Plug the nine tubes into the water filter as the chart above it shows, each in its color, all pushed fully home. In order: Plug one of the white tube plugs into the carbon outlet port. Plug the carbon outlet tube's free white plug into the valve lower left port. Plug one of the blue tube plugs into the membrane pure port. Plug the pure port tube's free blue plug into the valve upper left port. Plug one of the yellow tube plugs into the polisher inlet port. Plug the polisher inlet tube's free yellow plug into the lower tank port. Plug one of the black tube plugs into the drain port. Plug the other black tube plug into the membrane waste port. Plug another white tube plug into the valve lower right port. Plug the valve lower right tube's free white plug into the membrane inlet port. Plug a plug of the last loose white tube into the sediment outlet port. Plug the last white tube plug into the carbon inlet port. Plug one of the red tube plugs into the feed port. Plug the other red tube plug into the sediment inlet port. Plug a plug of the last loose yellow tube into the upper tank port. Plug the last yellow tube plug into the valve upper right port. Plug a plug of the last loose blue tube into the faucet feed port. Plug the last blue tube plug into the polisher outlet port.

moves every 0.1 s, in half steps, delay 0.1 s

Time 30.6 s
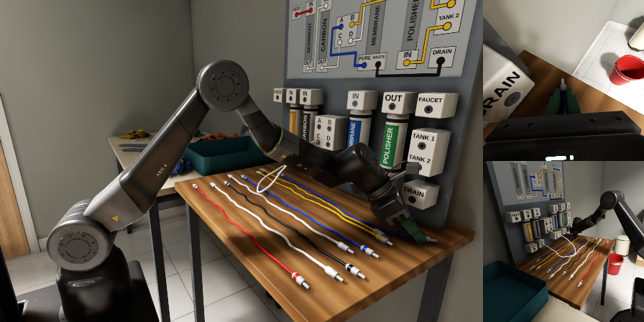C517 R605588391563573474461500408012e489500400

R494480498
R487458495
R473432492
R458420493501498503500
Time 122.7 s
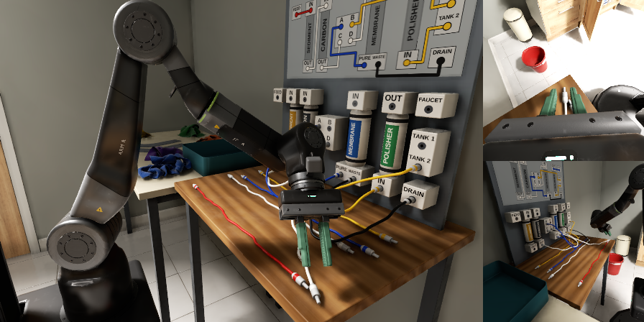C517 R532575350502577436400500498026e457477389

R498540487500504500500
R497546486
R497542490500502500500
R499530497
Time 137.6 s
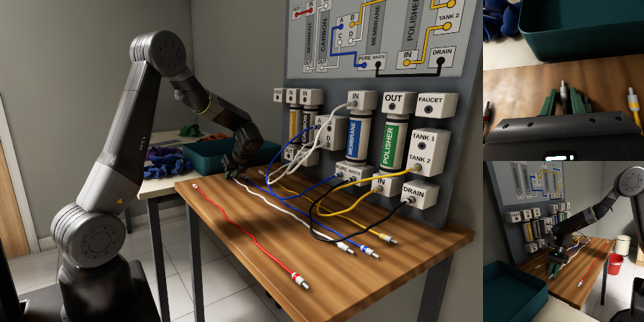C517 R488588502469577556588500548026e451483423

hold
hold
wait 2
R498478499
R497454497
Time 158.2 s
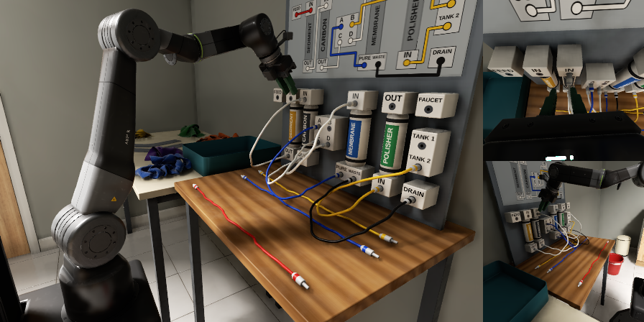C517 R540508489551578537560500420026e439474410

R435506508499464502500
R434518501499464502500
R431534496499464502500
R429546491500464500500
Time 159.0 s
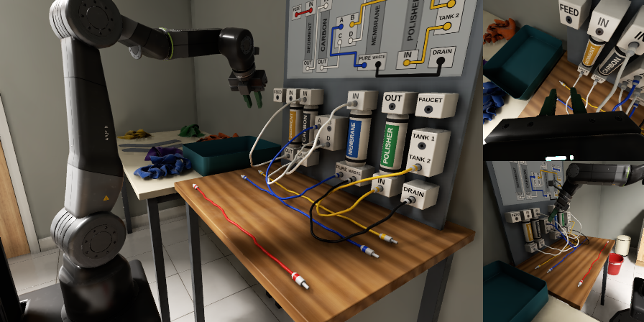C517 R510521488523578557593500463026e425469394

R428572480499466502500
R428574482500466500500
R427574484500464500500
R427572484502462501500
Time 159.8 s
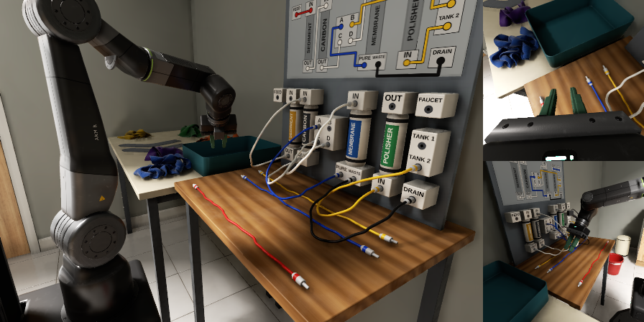C517 R477554480490578562599499517026e419469388

R432570488502464501500
R436566489502466501500
R450552492502474501500
R468534495502482501500
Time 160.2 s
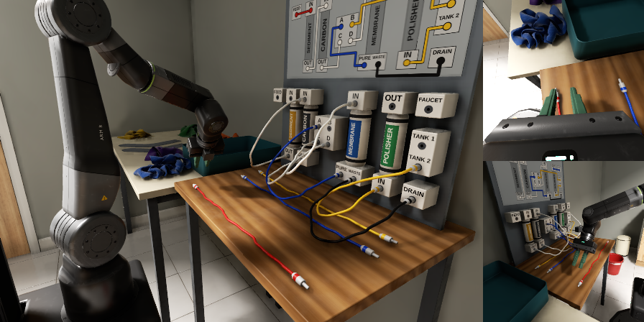C517 R462570477473577558591500542026e423469392

R484516496500490500500
hold
hold
hold
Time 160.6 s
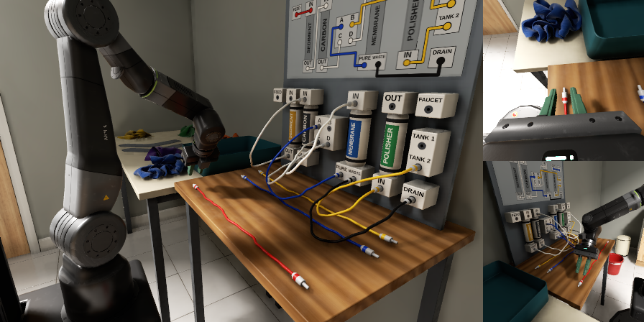C517 R458575477468577556586500550026e424469395

R501500498
R501502498
R498516499
R498530499
R500542500
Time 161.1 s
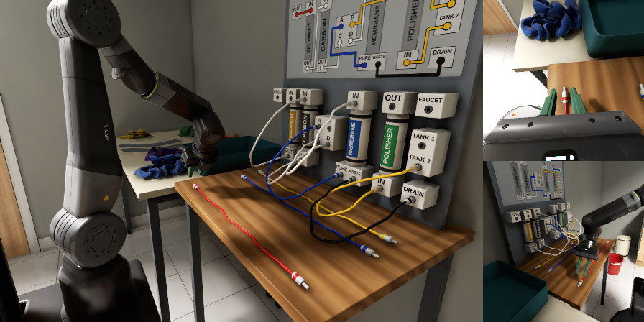C517 R458577477468577556587500550026e425470396

R501548498
R501542498
R500530500
R500518500
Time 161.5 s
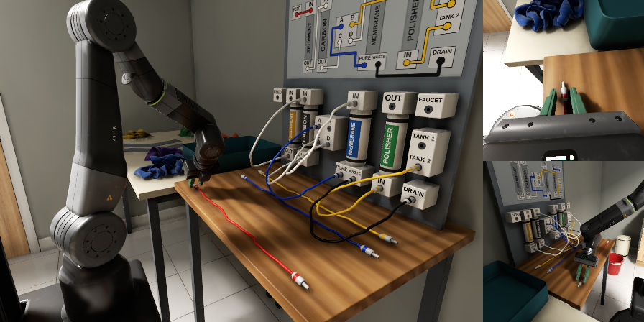C517 R458587477468577556587500550026e430471402

R500508500
hold
R499500497500500500474
hold
hold
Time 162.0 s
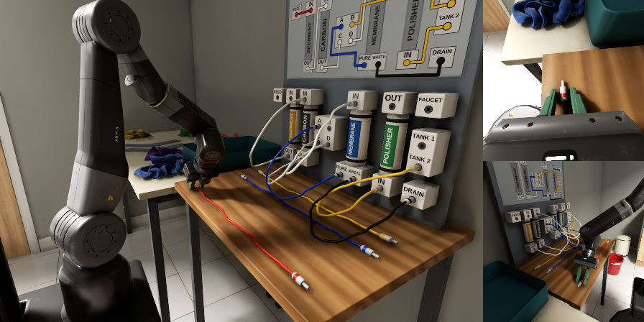C517 R458588477468577556587500550026e431472403

hold
R500500500
hold
hold
R500478500
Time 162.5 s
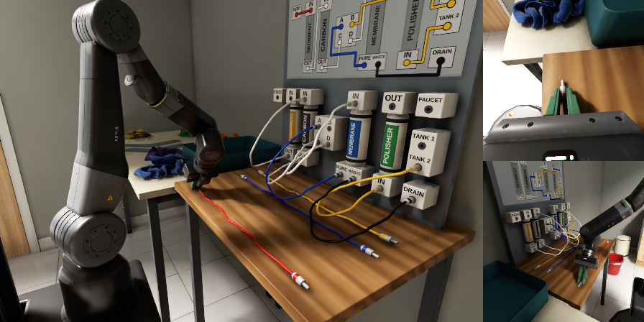C517 R458588477468577556587500550012e431472403

R501454503
R511428510500504500500
R527412520500512500500
R546418536500520500500
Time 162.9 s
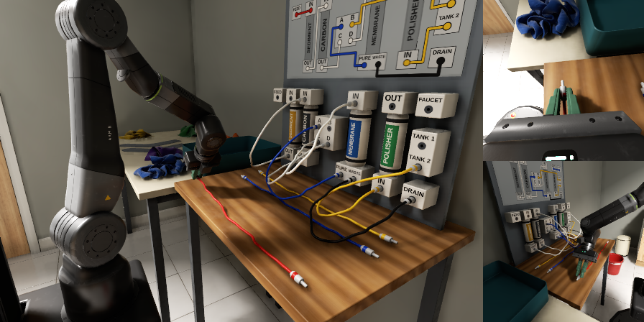C517 R460577478469577556588500548012e427470398

R562432551500526500500
R574444561500530500500
R577448562502532501500
R575448562503534499500
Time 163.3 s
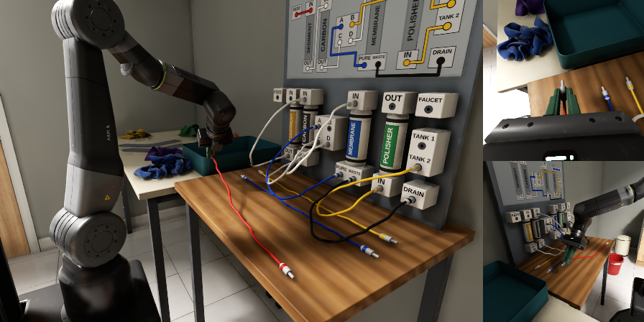C517 R474562490481577561596500529012e426470397

R573442557501534498500
R570436553501536498500
R565432549500538500500
R559428543502538501500
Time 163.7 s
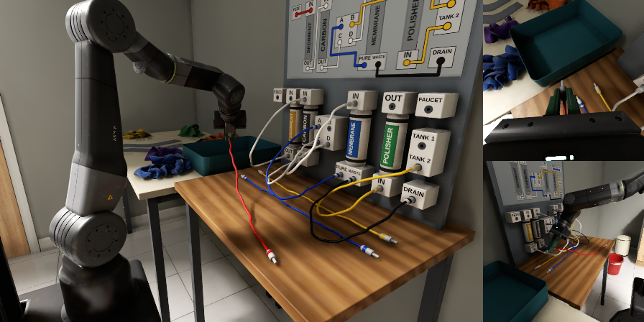C517 R490549503498577564600500503012e429471402

R553426534503538499500
R547430528501538498500
R539436521500538500500
R532444516500538500500
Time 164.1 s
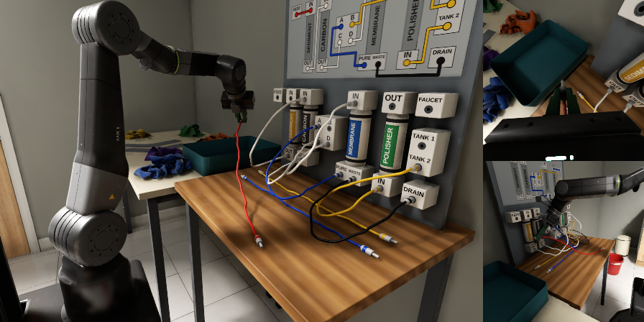C517 R502533511517577562597500474012e430472406

R530452511501538498500
R525460507500538500500
R522464504500538500500
R518468502500538500500
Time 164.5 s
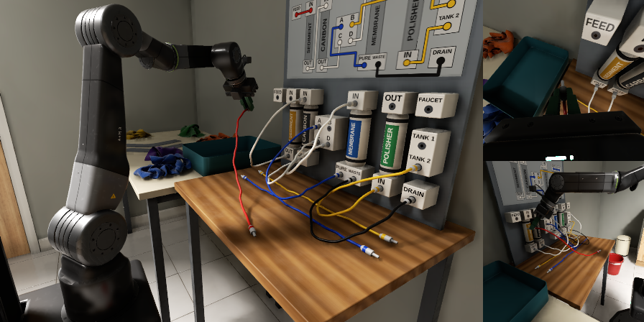C517 R508523513534577554585500447012e430473409

R517470500500538500500
R518472498500538500500
R522474499500538500500
R530476507500536500500
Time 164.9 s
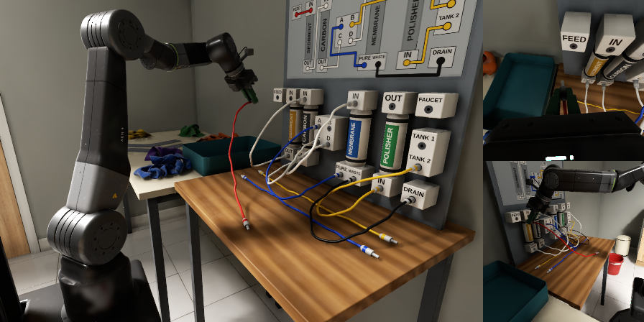C517 R512517514548577542566500425012e430474414

R540480513500532500500
R550492520500520500500
R554502526500508500500
R547502523
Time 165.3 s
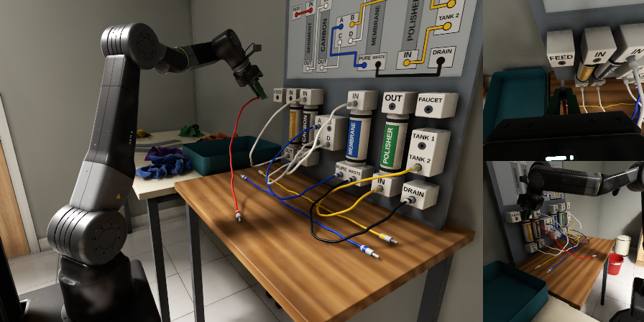C517 R522514518555578532550500414012e435478424

R532498516
R517496506
hold
hold
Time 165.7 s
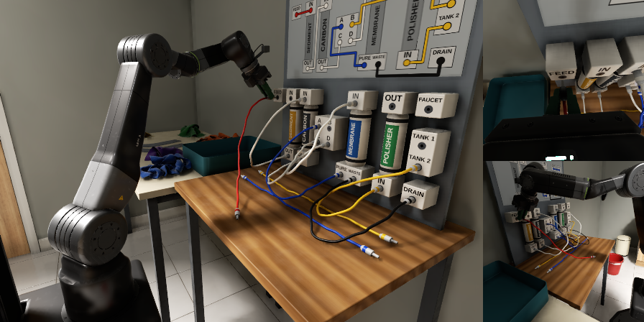C517 R528515521555577531550500413012e440483431

hold
R506500502
R512500507
R516500508
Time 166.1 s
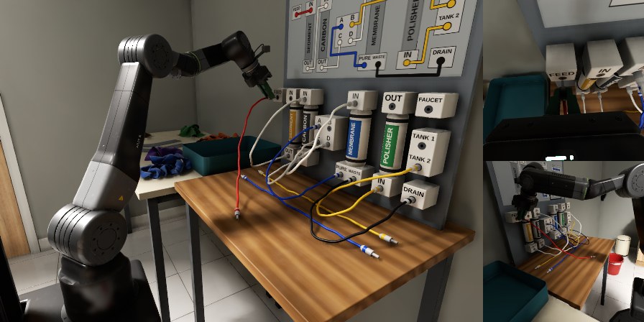C517 R529515522555577532550500413012e441483431

R517496506
R524498511504500495500
R534502517507500492500
R544502520508500490500
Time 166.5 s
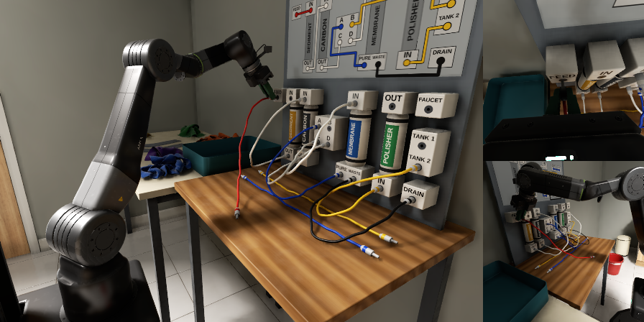C517 R530515523554579530550499413012e443486434

R552504526509500488500
R554510526
hold
R523500506505500493500
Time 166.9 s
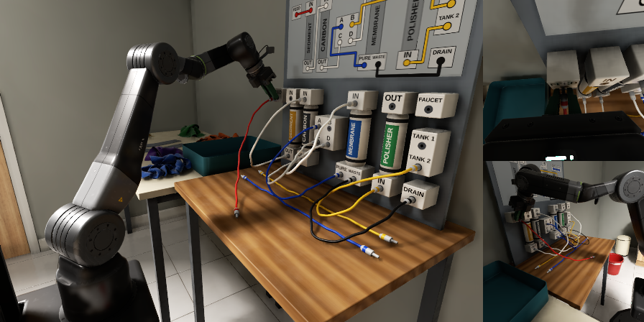C517 R533516525555578532550500414014e445488437

R505492498503500497500
R498490495501500498500
R493488491501500498500
hold
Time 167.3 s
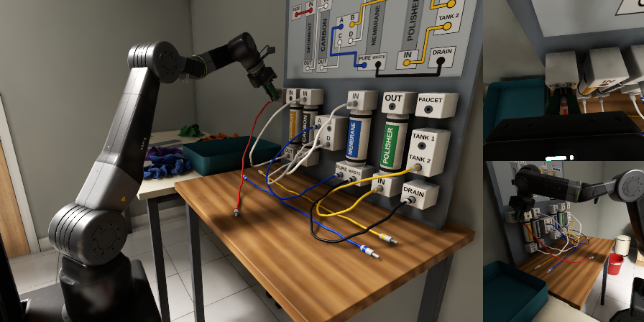C517 R533515524555577532550500413012e445487436

hold
hold
hold
hold
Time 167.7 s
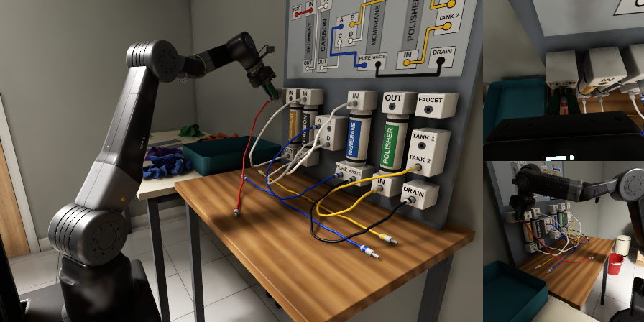C517 R533515524555577532550500413012e444486435

hold
R498496495
hold
hold
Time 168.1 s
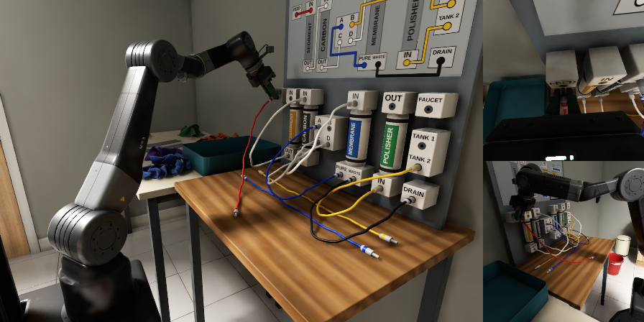C517 R532515524555577532550500413012e444486435

hold
R480498491500498500500
R460498487500492500500
R452494497500480500500
R455496513499470502500
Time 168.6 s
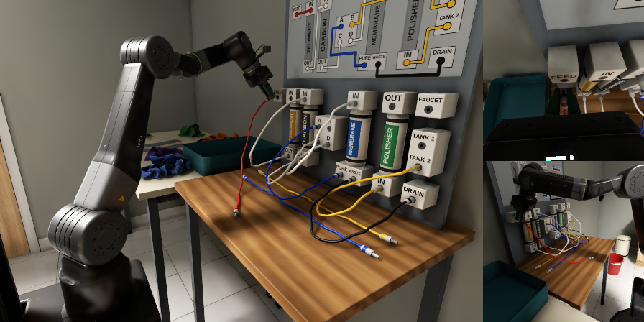C517 R528515523554577533552500415012e441483431

R461498524499464502500
R464498527500462500500
R464498527500462500500
R464496527500464500500
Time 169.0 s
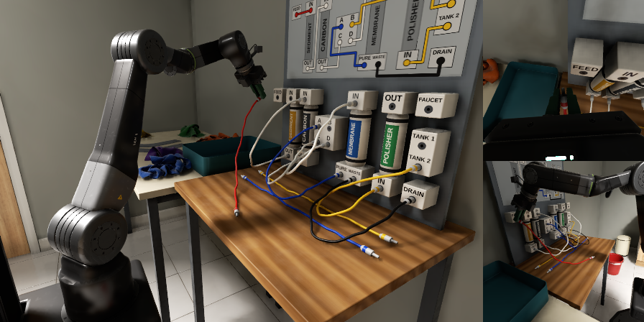C517 R519514528544578546572500431012e438481428

R466496528499464502500
R464496527499462502500
R465496526500462500500
R463496525500464500500
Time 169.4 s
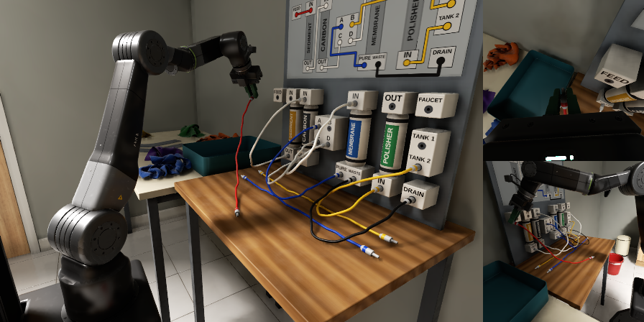C517 R511514535529578555589500454012e439482429

R460500522500464500500
R456500520500464500500
R451502516499464502500
R446508512499462502500
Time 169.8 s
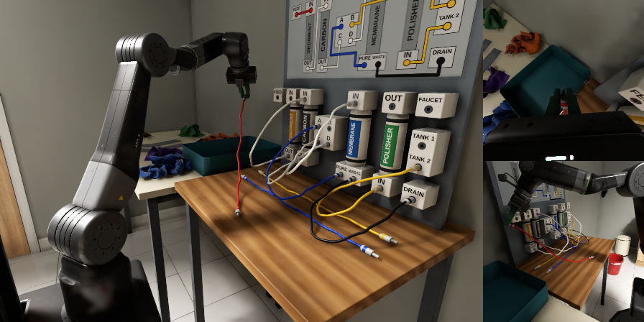C517 R503514540513578561598499481012e440483431

R440512506500462500500
R432518499500464500500
R419526488497466501500
R410532478497468501500
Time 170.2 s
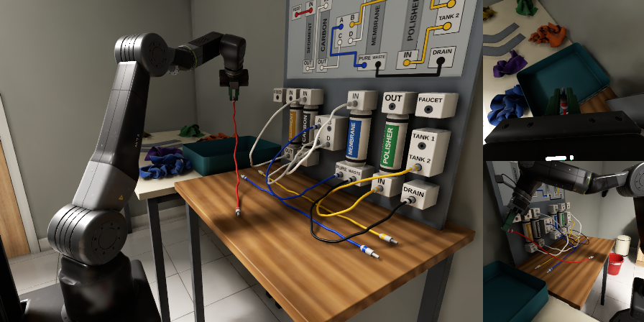C517 R490518542495578562600500509012e439482431

R408538466498474499500
R411542459500480500500
R413544451500486500500
R419544449498490499500
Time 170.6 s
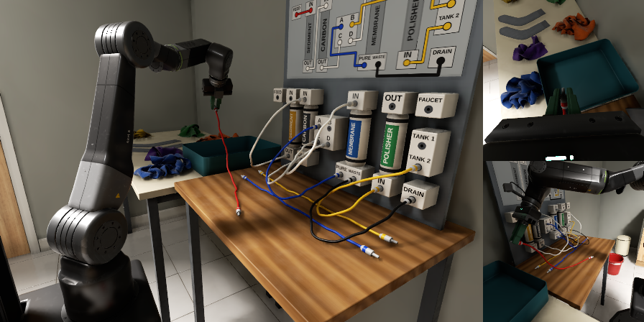C517 R470526536482579559596500529012e431477422

R423546444498492499500
R427550443
R432554441499496502500
R438556437499494502500
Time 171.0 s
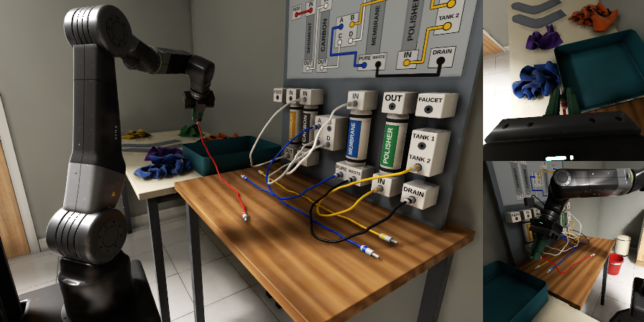C517 R452537524479579557594499535012e423472409

R449562435500494500500
R462566431500496500500
R479570430
R498574429502498501500
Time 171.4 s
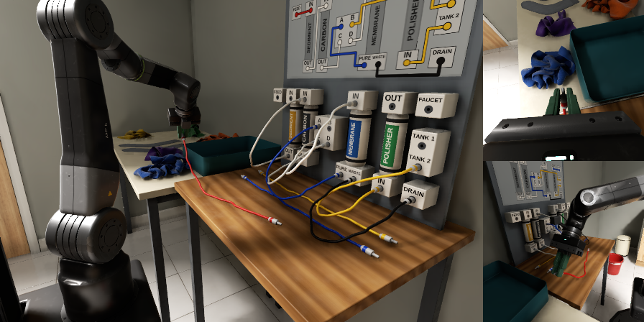C517 R441551510477579557593500538012e419469398

R518574432
R530574434502498501500
R533572438502500501500
R533570444502500501500
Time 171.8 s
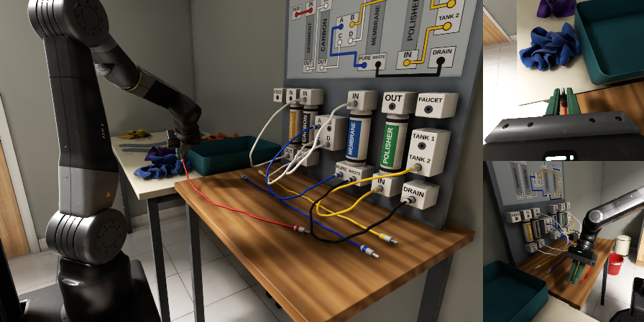C517 R444568495476578558592500539012e419469394

R523564460502500501500
R513558477
R506548489
R503534497500500500514
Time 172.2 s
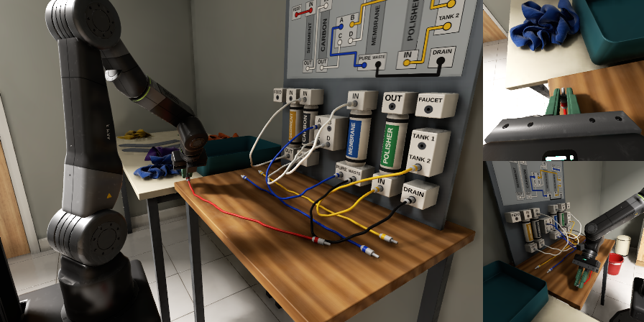C517 R449583486475577559592500539012e424470399

R499518497
R499508497
hold
R501496498
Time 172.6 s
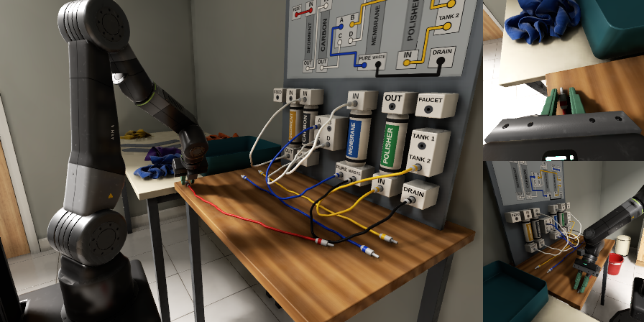C517 R449588486475577559592500539026e426471403

R501484498
R500472500
R500458500
R500448500
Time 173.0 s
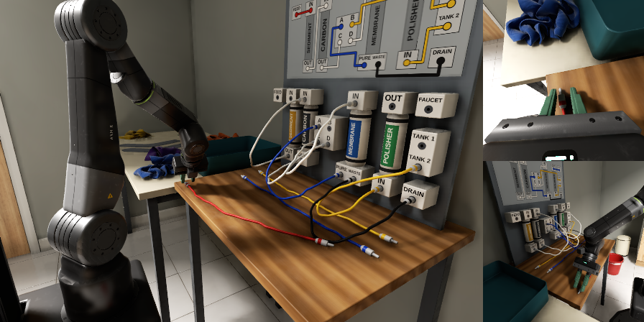C517 R449585486475577559592500539026e425470401

R498454499
R498468499
R500484500
hold
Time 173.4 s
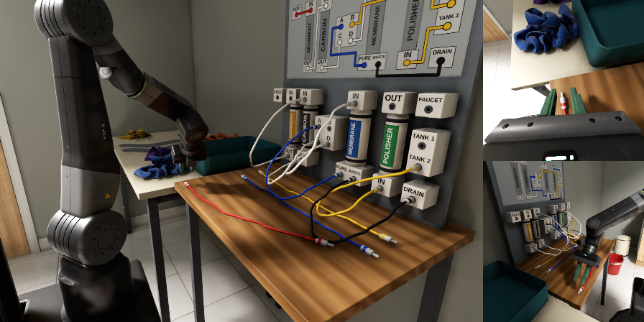C517 R449575486475577559592500539026e421469394

hold
R501498498
hold
R499506496500496500500
R499520491500492500500
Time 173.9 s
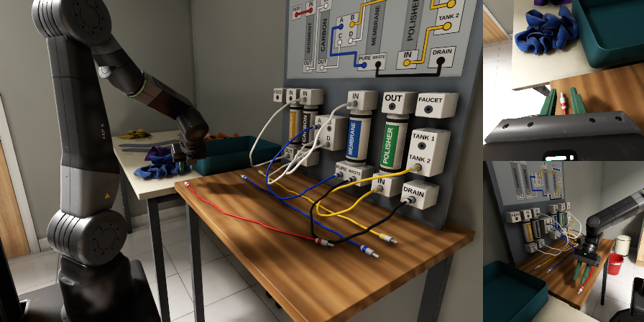C517 R449575486475577559592500539026e421469394

R501534485500488500500
R501546481500484500500
R502548484500486500500
R501540492
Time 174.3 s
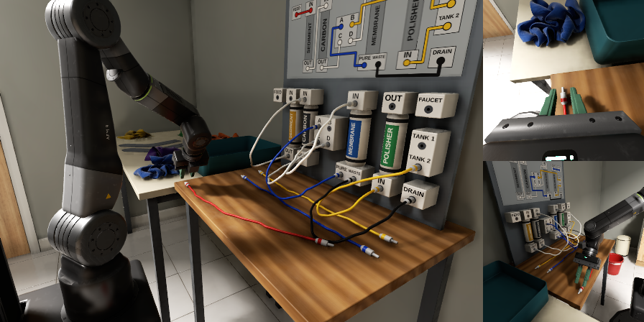C517 R449582483470577557588500547026e424470399

R499528496
R499514497
hold
R500500500
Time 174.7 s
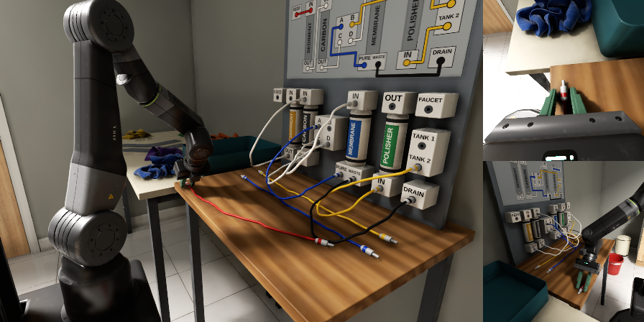C517 R449588482468577556587500549026e428471404

R500500500500500500474
hold
hold
hold
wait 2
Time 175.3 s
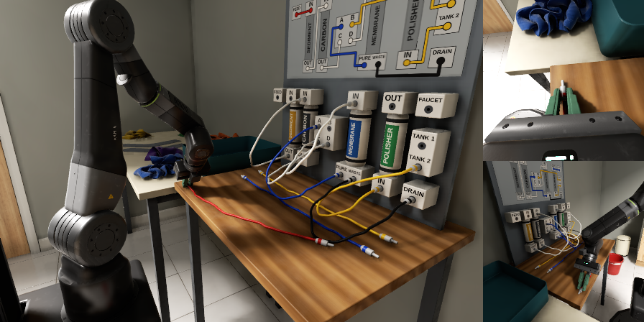C517 R449588482468577556587500549012e428471404

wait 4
R502502501
hold
hold
hold
R502480501
R502454501
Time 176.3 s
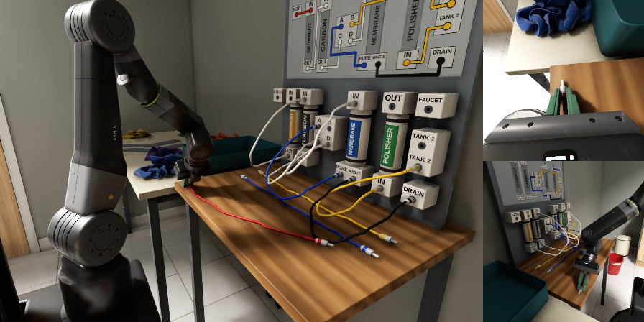C517 R449588482468577556587500550012e428471404

R508426503500508500500
R517408506500518500500
R529408508500528500500
R536420511500534500500
